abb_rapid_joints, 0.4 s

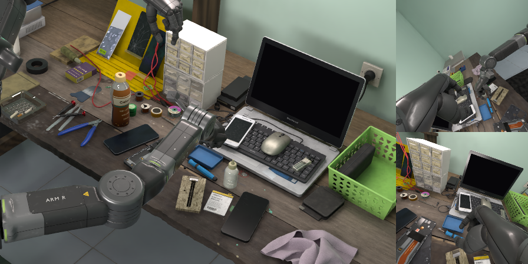R joints 97 -7 -83 47 90 -52 20, 615 194 113, -21 27 -94, 80 61 0, 10, tips 15 29 124, 16 64 125, 6 44 74, -10 40 66, -22 39 59. L joints -22 120 53 86 135 -62 -21, 531 304 376, 14 -19 -97, -74 63 -23, 16, tips 15 -25 124, 15 -68 126, 6 -44 74, -10 -40 67, -22 -39 60. Torso joints 179. Camera 329 -1141 1264, 16 76 -63, 99 -15 7
T_ROB_R: MoveAbsJ [96.6,-6.6,-83.4,46.9,90.3,-51.9,20.3], vmax, fine, tool0;
T_ROB_R: g_MoveTo 9.6;
T_ROB_R: Set_thumb [15.3,29.2,124.1];
T_ROB_R: Set_index [15.7,63.9,125.1];
T_ROB_R: Set_middle [6.2,43.9,74.3];
T_ROB_R: Set_ring [-10.0,40.4,66.5];
T_ROB_R: Set_little [-21.6,39.0,59.4];
T_ROB_L: MoveAbsJ [-21.6,120.1,53.3,85.6,135.0,-61.8,-20.8], vmax, fine, tool0;
T_ROB_L: g_MoveTo 15.6;
T_ROB_L: Set_thumb [15.1,-25.4,124.0];
T_ROB_L: Set_index [15.0,-68.0,125.6];
T_ROB_L: Set_middle [6.1,-44.0,74.2];
T_ROB_L: Set_ring [-10.1,-40.2,66.5];
T_ROB_L: Set_little [-21.7,-39.2,59.8];
Set_torso [179.3];

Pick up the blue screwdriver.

T_ROB_R: MoveAbsJ [96.1,-7.9,-83.4,44.6,90.6,-51.5,18.9], vmax, fine, tool0;
T_ROB_R: g_MoveTo 9.5;
T_ROB_R: Set_thumb [15.4,29.2,124.1];
T_ROB_R: Set_index [15.6,64.4,125.2];
T_ROB_R: Set_middle [6.1,44.4,74.4];
T_ROB_R: Set_ring [-10.0,40.6,66.5];
T_ROB_R: Set_little [-21.8,38.9,59.5];
T_ROB_L: MoveAbsJ [-26.3,131.6,56.0,75.4,137.5,-72.1,-33.2], vmax, fine, tool0;
T_ROB_L: Set_thumb [15.2,-25.3,124.0];
T_ROB_L: Set_index [15.5,-68.2,125.3];
T_ROB_L: Set_middle [6.0,-44.1,73.4];
T_ROB_L: Set_ring [-10.1,-40.2,66.7];
T_ROB_L: Set_little [-21.0,-39.2,60.2];
